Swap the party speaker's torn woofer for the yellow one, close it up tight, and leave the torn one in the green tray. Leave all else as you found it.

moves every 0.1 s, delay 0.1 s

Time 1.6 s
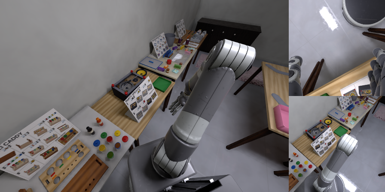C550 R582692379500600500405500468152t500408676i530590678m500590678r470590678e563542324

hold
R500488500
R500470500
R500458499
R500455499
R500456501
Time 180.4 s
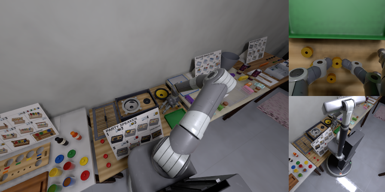C550 R570726403500600500407500464019t500478675i530598676m500520678r470598676e587582342

hold
hold
R500501500t500508497m500487495
Rt500503499m500495499
Rt500499500m500501500
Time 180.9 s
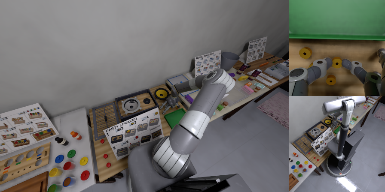C550 R569727403500600500407500464020t500478675i530598676m500520678r470598676e587582342

R500497500t500498500m500502500
R500483500t500497500m500503500
R500467499t500496500m500503500
R500454499t500495500i500513492m500504500r500513492e501472481
R499448500i500520487r500520487
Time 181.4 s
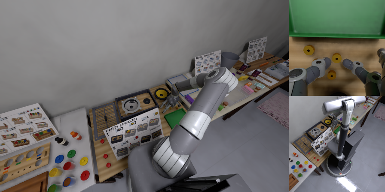C550 R569720403500600500407500464027t500474676i530598676m500524678r470598676e586577339

R497446500i500520487m500502500r500520487
R493446499i500514489r500514489
R484450499499500501500t500499500i500508493r500508493
R473456498i500505496r500505496
R461465497i500503497r500503497e483478493
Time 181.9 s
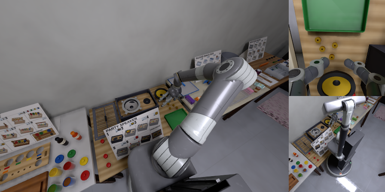C550 R566691403500600501407500464033t500471676i530621660m500527678r470621660e583559328

R452474495e481483498
R448485495
R446492495i500503497
R445497495i500503497r500503497
R446501494i500503497r500503497
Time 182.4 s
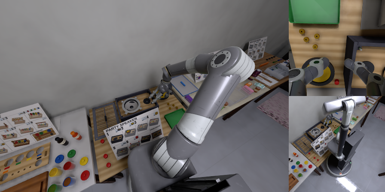C550 R540679400500600500407500464034t500470676i530619662m500527678r470619662e571550328

R446505494r500506495e481503516
R446506494500499501500i500506495e481505517
R446507494i500507494r500505496
R445506494i500505496r500503497
R446506495i500503497
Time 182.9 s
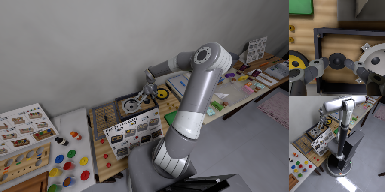C550 R510681397499600500407499463034t500470676i530622660m500527678r470623658e558550337

R447507495500500501500
R447507494
R450506495e475511516
R458508495
R469509497
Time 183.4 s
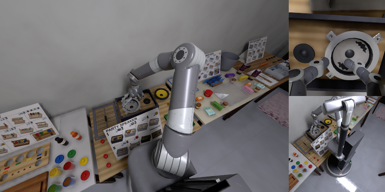C550 R481685395499600500407499463034t500470676i530625657m500527678r470625657e543555346

R483506498
hold
hold
R501500500
Rt500499500m500501500
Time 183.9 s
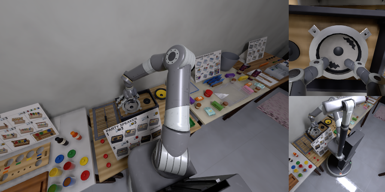C550 R472687394499600500407499463034t500470676i530625657m500527678r470625657e537557349

Rt500486504i500499501m500514503r500499501
Rt500455503i500497502m500541502r500497502
Rt500428491i500495503m500567493r500495503
Rt500427479i500495502m500566485r500495502
Rt500449478m500551481
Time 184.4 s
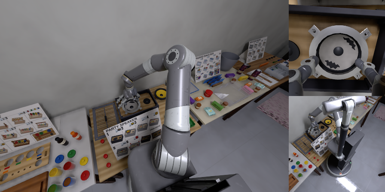C550 R472687394499600500407499463110t500433680i530621659m500566681r470621659e537557349

Rt500472483m500529485
hold
hold
Rt500497497
hold
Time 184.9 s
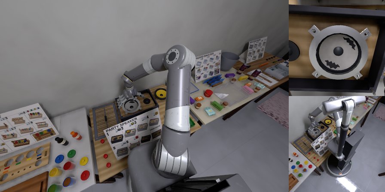C550 R472687394499600500407499463152t500382658i530618660m500618661r470618660e537557349

Rt500507506i500494503m500491504r500494503
Rt500506505m500488506
Rt500506505i500494503m500491505r500494503
Rt500506505i500495504r500495504
Ri500495504r500495504
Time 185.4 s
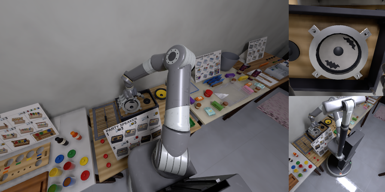C550 R472687394499600500407499463152t500386661i530612663m500608666r470612663e537557349

Rt500502501i500498501r500498501
Rt500502502i500498502r500498502
Rt500504502i500498501m500498501r500498501
R499505500t500508505i500496503m500496502r500496503
R499515502499500501500t500500501i500499500m500500501r500499500
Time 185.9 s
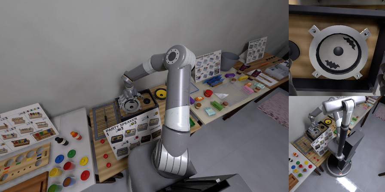C550 R472688394499600500407499463152t500392665i530607667m500607667r470607667e537558349

R499522503t500498499m500501500
R499524502
R499521500
R499516500
R500510500
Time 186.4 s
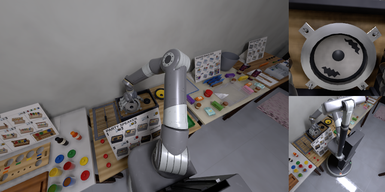C550 R472699395498600499407498463152t500392665i530606667m500607668r470606667e535564354

R501504500
hold
R500500500
hold
Rt500504503i500497503m500494504r500497503
hold
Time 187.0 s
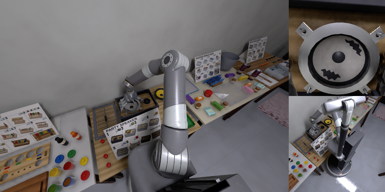C550 R472701395498600499407498463152t500391665i530606667m500607668r470606667e535565355

Rt500504503i500497503r500497503
Rt500504503i500495504m500501500r500495504
Rt500504503i500494504r500494504
Rt500504503i500494504r500494504
Rt500505503i500494504r500494504
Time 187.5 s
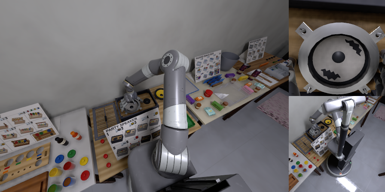C550 R472701395498600499407498463152t500397670i530600673m500604670r470600673e535565355

Rt500506503i500494503m500499500r500494503
Rt500505503i500493503r500493503
Ri500498501r500498501
hold
Rm500499501
Rt500507503i500494502m500496502r500494502
Rt500512505i500491504m500493504r500491504
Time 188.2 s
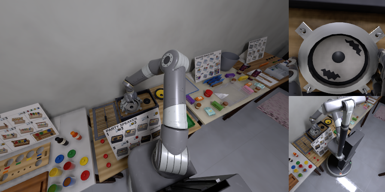C550 R472701395498600499407498463152t500403674i530595676m500602671r470595676e535565355

Rt500514506i500490504m500492504r500490504
Ri500490504
Rt500514506r500490504
hold
Rm500493503
R501500500
R501499500
R501497500
R500494501
R500490501
R500487501
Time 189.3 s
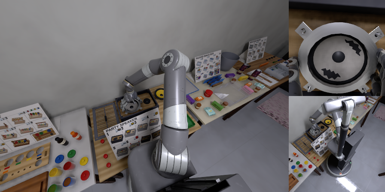C550 R472699394498600499407498463152t500404674i530593676m500600672r470593677e535565355

R501483501
R501477501
R506473504
R515470509e516488488
R526473516
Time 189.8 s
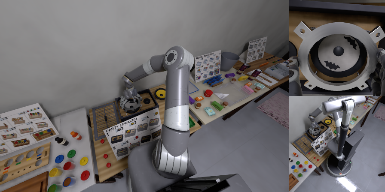C550 R473689395498600499407498463152t500404674i530593676m500600672r470592677e537559350

R536483521
R540491524
R541494525
R541494526
R542495526e520507500
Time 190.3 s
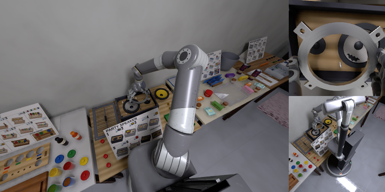C550 R492680406497600499407497463152t500404674i530593676m500600672r470592677e549556346

R542496526e520508500
R542496526e517508501
R541496525t500514505i500490504m500495503r500492503e515508501
R541497525
R542499525
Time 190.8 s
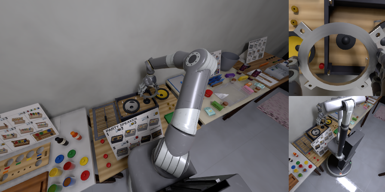C550 R515678421497600499407497463152t500405674i530593676m500600672r470592677e559561346

R541502526
R540507525
R540512525
R537518523
R533527520e510529512
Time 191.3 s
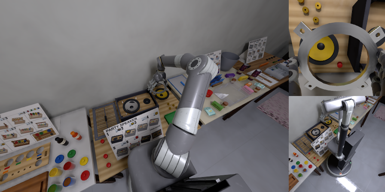C550 R537681434497600499407497463152t500405674i530593676m500600672r470592677e565570350

R526534516e509532512
R518540511
R510541507
R504536503i500489504m500495502
R501526501
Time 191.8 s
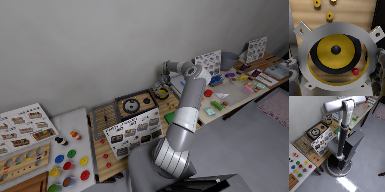C550 R550700442497600498407497463152t500405674i530593677m500600672r470592677e568586356

R500512500
hold
hold
hold
R500506499
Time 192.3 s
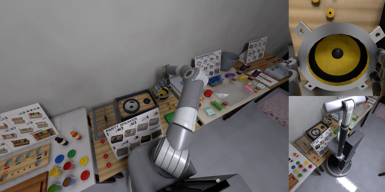C550 R551707443498600499407498463152t500405674i530593677m500600672r470592677e568591358

R500511499500501500500
R500511499
R500507500
R500503500
hold
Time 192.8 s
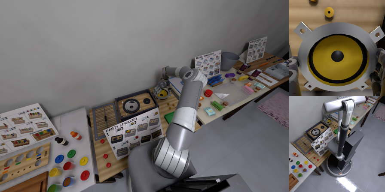C550 R551711442498600499407497464152t500405674i530593677m500600672r470592677e568593359

hold
R500501499t500510504i500492503m500497501r500494502
R500502499t500503501i500497501m500499500r500498501
Rt500499500i500501500m500501500r500501500
Rt500498499i500502499m500502499r500502499
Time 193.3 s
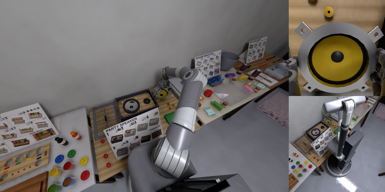C550 R551712442497600499407497464152t500404674i530593676m500601672r470593676e569593359

R500500500t500497498i500503498m500503498r500503498
R500497500t500496497i500504497m500504496r500504497
R500484500t500494496i500507495m500503497r500507495
R500468500m500501500
R499456499t500496498i500504498m500497503r500504498e502474490
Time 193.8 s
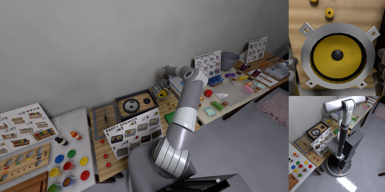C550 R551707442498600499407498464152t500399670i530599672m500605668r470599673e568591358

R496451497m500497503e501471488
R488451493e497468487
R480455488e493467486
R470463482500500499500e491468487
R463473477
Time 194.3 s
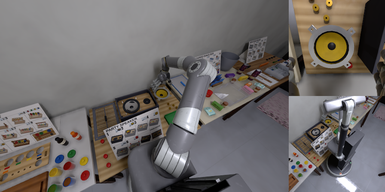C550 R545682438498600500407498464152t500396669i530602671m500602671r470602671e568575351

R458484474
R456492473
R455498473
R455503472
R455506472e486492499
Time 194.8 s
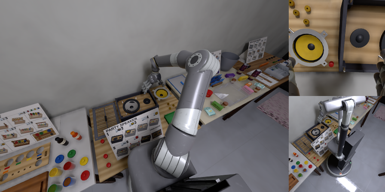C550 R521676424499600500407499464152t500396669i530602671m500602671r470602671e561561346

R456507472e486495501
R456508473e484495502
R456509472500499500500e481495503
R456509472e480497504
R456508473
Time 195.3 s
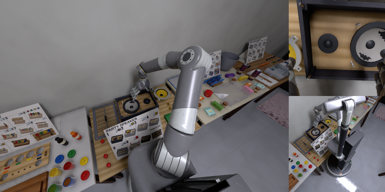C550 R496681409500600500407500463152t500396669i530602671m500602671r470602671e551557346

R457508474
R459508475
R465507478
R473505482
R485503490
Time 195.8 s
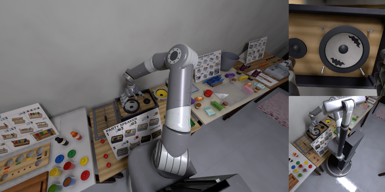C550 R475685395500600500407500463152t500396669i530602671m500602671r470602671e539556348

hold
hold
hold
R500512501
R499525502
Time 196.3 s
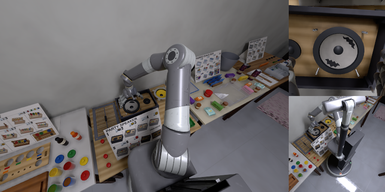C550 R472686394499600500407499463152t500396669i530602671m500602671r470602671e536556349

R499530502e496518514
R500527501e497517512
R500521499e497513509
R500515500
R500508500
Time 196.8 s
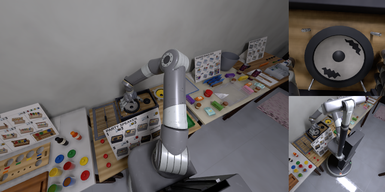C550 R472700394499600500407499463152t500396669i530602671m500602671r470602671e534565355

hold
hold
hold
Rt500504502i500495503m500494503r500494503
Rt500505503i500494504m500494504r500493504
Ri500494504m500494504
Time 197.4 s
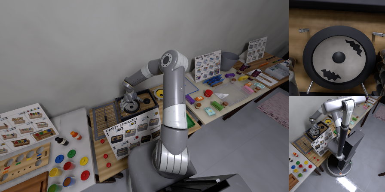C550 R472701394499600500407499463152t500396669i530601672m500601672r470601672e534566355

Ri500494503m500495503r500496503
Rt500503502i500493503m500499500r500496502
Ri500494503r500495503
Rt500503502r500495502
Rt500504502i500496501r500495501
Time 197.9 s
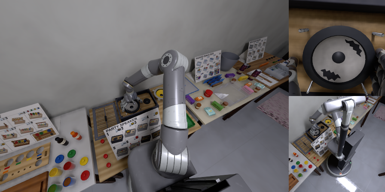C550 R472701394499600500407499463152t500401672i530592677m500597674r470593677e534566356

Rt500504503i500495501r500495501
R501501500500500499500t500505503i500501500r500499501
Rt500506502m500501500r500499501
Rt500507502
Rt500505501
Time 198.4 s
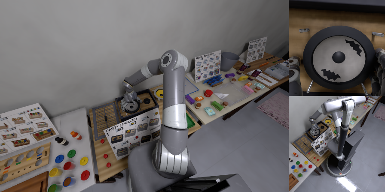C550 R472701395500600500407500463152t500405675i530593677m500598674r470592677e534565356

Rt500502501r500501500
Rt500504501
Rt500506501
hold
hold
Rt500505501
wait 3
Rt500504501
hold
Rt500505502i500494502m500494502r500495502
Rt500519506i500487505m500487505r500488505
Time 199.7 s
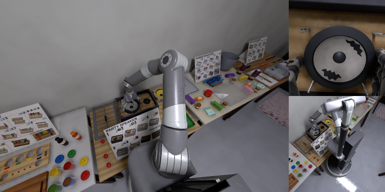C550 R472701395500600500407500463152t500413675i530593677m500598674r470593677e533565355

Rt500534507i500480506m500481507r500481506
Rt500539506i500480506m500481507r500480506
Rm500481507
Ri500481506
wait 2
R500501500
R500500500
R500497500
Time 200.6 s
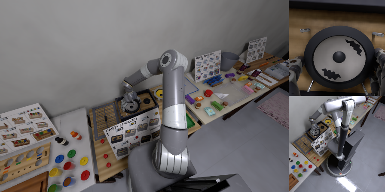C550 R472701395501600500407501463152t500415677i530591678m500596675r470590678e533565355

R500494500
R500490500
R500485500
R500479500
R500470500
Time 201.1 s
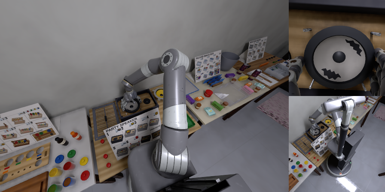C550 R472698394500600500407500463152t500415677i530590678m500596675r470590678e534563354

R500460500
R500454499
R502451500e509479481
R506450501
R519457502500501500500
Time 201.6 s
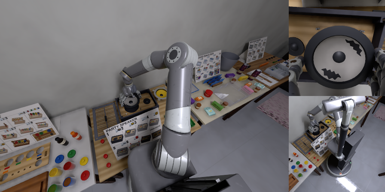C550 R472677394500600500407500463152t500415677i530590678m500596675r470590678e538552345

R533467503
R544480503499502500500
R549489504
R550494502500502499500
R550495499500502499500e522494482
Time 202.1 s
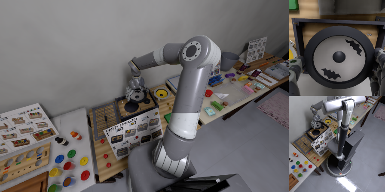C550 R490663396499600500406499465152t500415677i530590678m500596675r470590678e548543332

R550495497
R551496496500502500500
R550496494
R549495492500502499500
R549495491500502499500
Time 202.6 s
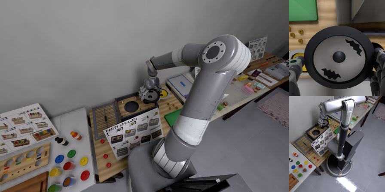C550 R518661394500600501405500468152t500415677i530590678m500596675r470590678e559539321

R548495489499502499500
R548496487499502499500e514495478
R547496485500502500500
R547497483500502500500
R547498482
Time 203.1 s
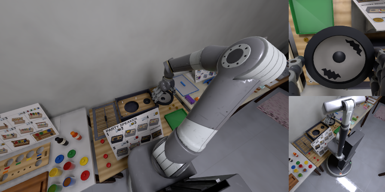C550 R545660387500600501404500471152t500415677i530590678m500596675r470590678e567536308

R545501481500502499500
R544505479
R543509477500502499500
R540515478
R535523479499502500500
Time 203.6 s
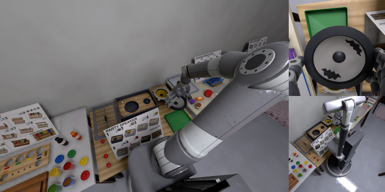C550 R570663376501600501404501474152t500415677i530590678m500596675r470590678e571534297

R530530481
R522538486e523517507
R514542491e523520514
R506544495e520522520
R502543498501501499500e516522524
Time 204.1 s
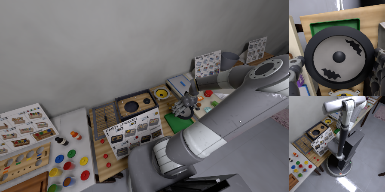C550 R584683367501600500403501475152t500415677i530590678m500596675r470590678e583542299

R499538499e511520524
R498529500e506516520
R499515500e502509511
R499502500e500503503
hold
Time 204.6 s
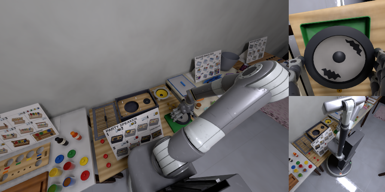C550 R585702367501600500403501476152t500415677i530590678m500596675r470590678e589552310

hold
hold
hold
R500508500500499500500
R501519501
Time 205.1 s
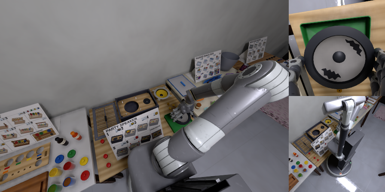C550 R585703367502600501403502476152t500415677i530590678m500596675r470590678e589552310

R501519501
R500512501
R499504499
hold
hold
